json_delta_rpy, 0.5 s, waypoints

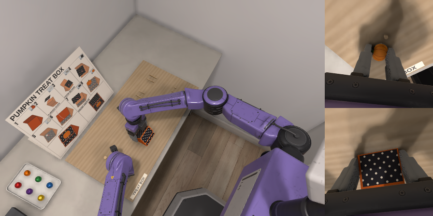R 577 -105 30, -20 -1 -98, 8 -100 0, 76. L 515 99 25, 0 0 -100, -68 -74 0, 29. Base. Camera 326 221 1074, 20 -42 -88, -83 -55 8

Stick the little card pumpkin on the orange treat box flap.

{"right": {"position": {"x": -0.7, "y": -0.1, "z": 0.0}, "rotation": {"roll": 0.1, "pitch": -0.1, "yaw": 0.0}, "grip": 0.74}, "left": {"position": {"x": -13.8, "y": -32.3, "z": 34.1}, "rotation": {"roll": 4.0, "pitch": -8.1, "yaw": -7.8}, "grip": 0.25}, "base": {"forward": -0.1, "left": 0.0, "turn_left": 0.0}}
